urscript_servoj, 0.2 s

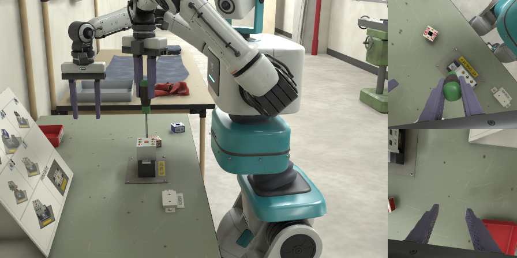R joints 122 33 -124 86 -62 79 -46, 514 -213 131, 0 0 -100, 100 -3 0, 58. L joints 137 -9 -106 83 140 -79 134, 327 -114 219, 0 1 -100, -82 58 0, 29. Torso joints 319. Base. Camera 332 1204 538, -11 -94 -31, -99 11 1
servoj([2.1364, 0.5836, -2.1582, 1.5070, -1.0831, 1.3759, -0.8087]) # right
rq_move(139) # right
servoj([2.3949, -0.1579, -1.8450, 1.4430, 2.4507, -1.3753, 2.3411]) # left
rq_move(198) # left
set_torso([0.319])
set_base([0.000, 0.000, 0.0000])

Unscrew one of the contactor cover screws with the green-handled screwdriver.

servoj([2.3973, -0.1571, -1.8423, 1.4395, 2.4527, -1.3808, 2.3438]) # left
rq_move(217) # left
set_base([0.000, 0.000, -0.0003])
